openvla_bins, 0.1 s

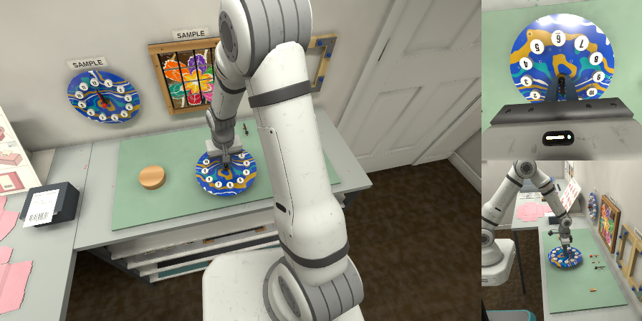R -53 14 835, 1 60 80, -97 19 -13, 13. Base. Head -7 53. Camera 748, 0 -60 -80

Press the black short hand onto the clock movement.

128 128 128 128 128 128 64 128 128 128 128 128
